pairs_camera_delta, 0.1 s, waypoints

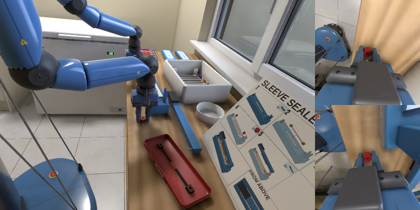R -59 54 745, -11 83 54, 96 -5 28, 27. L -144 -199 1114, -12 83 55, 96 -4 27, 27. Base. Camera 1255, 11 -83 -54

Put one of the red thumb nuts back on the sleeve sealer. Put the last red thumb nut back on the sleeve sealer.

R: position x=+1 y=-13 z=-8 rotation rx=+0.1 ry=+0.7 rz=+0.4 grip=-27 | L: position x=+2 y=-11 z=-7 rotation rx=-0.1 ry=+0.0 rz=-0.2 grip=-27 | base forward=+0 left=+0 turn_left=+0.0
